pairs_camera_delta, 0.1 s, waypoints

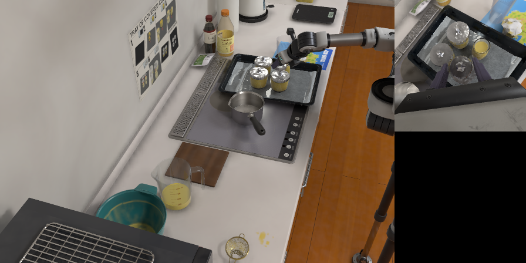R 348 -284 1850, -26 21 94, 87 -36 32, 56. Base. Camera 1196, -6 -74 -67

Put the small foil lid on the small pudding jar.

position x=+33 y=-18 z=+21 rotation rx=+0.3 ry=+2.6 rz=+2.2 grip=-1 | base forward=+0 left=+0 turn_left=+0.0
